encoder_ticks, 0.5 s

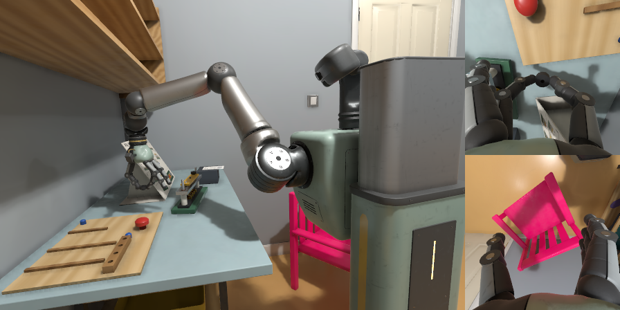R joints -18 141 18 97 -74 46 30, 485 -429 134, 0 0 -100, 0 100 0, 126, tips 0 -75 145, 23 74 147, 0 74 147, -23 74 147. L joints 143 7 106 95 59 50 52, 387 597 120, 0 0 -100, 33 94 0, 20, tips 0 20 145, 23 -87 141, 0 -18 146, -23 -89 139. Torso joints 446. Base. Camera -491 492 338, 95 -26 -15, -27 -96 -6
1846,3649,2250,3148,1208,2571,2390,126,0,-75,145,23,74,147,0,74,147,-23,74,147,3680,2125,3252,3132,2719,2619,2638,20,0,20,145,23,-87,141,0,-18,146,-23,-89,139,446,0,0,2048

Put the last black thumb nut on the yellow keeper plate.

1846,3650,2250,3147,1207,2573,2389,126,0,-75,145,23,74,147,0,74,147,-23,74,147,3735,1962,3326,3239,2730,2643,2741,5,0,17,144,23,-86,141,0,-12,144,-23,-86,141,446,0,0,2048
